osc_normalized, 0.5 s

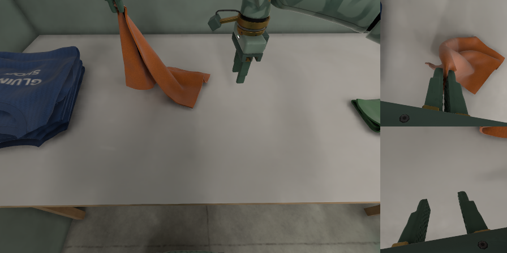R 618 -141 910, -1 0 -100, 100 7 -1, 41. L 643 162 1073, 35 4 -94, 10 -99 0, 4. Base. Head 0 54. Camera 200 0 1227, 58 0 -81, 0 -100 0

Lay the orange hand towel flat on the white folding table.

[-0.052, 0.333, -0.066, -0.003, -0.004, -0.231, 0.25, 0.000, 0.000, 0.000, 0.000, 0.000, 0.000, 0.97, 0.000, 0.000, 0.000, 0.000, 0.000]
